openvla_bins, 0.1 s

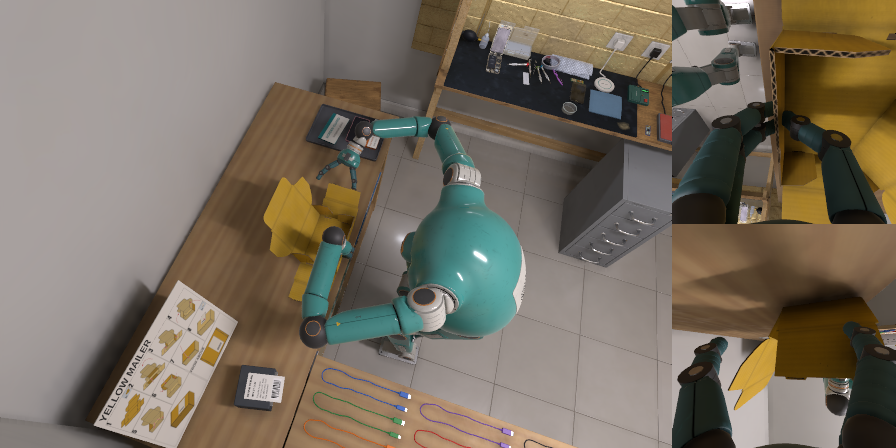R -3 -151 1700, -47 87 13, 85 49 -21, 126, tips 0 -73 145, 12 72 147, -12 88 140. L 22 101 1608, 12 25 96, -93 -30 20, 0, tips 0 4 144, 12 -10 146, -12 -9 146. Base. Camera 1510, 4 -47 -88

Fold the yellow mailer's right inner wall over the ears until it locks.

124 128 127 125 123 125 255 128 128 128 128 128 128 128 126 129 128 128 128 128 128 128 0 128 128 128 128 128 128 128 128 128 128 128 128
